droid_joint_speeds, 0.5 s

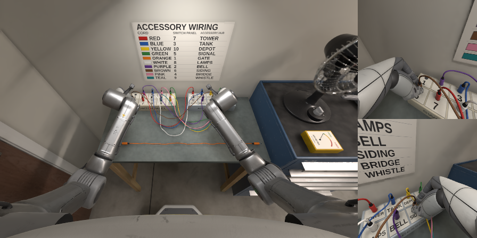R joints 22 13 -24 89 -12 -67 90, 717 -190 74, 38 34 -86, 70 -72 2, 0, tips 17 40 134, 18 61 136, 7 49 67, -12 47 60. L joints 19 13 -14 90 -7 -64 78, 717 263 73, 37 -35 -86, -70 -71 -1, 0, tips 17 -41 134, 17 -62 136, 7 -49 68, -11 -46 60. Torso joints 855. Base. Head 0 54. Camera 122 1 704, 58 0 -81, 0 -100 0

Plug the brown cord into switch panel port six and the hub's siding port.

[0.00, -0.01, 0.00, -0.04, -0.01, 0.03, 0.01, 1.00, 0.000, 0.000, 0.000, 0.000, 0.000, 0.000, 0.000, 0.000, 0.000, 0.000, 0.000, 0.000, 0.00, -0.01, 0.00, -0.03, -0.01, 0.03, 0.00, 1.00, -0.006, 0.005, 0.003, -0.002, -0.004, 0.003, 0.000, 0.000, 0.000, 0.000, 0.000, 0.000, -0.001, 0.000, 0.000, 0.000, 0.00, 0.00]
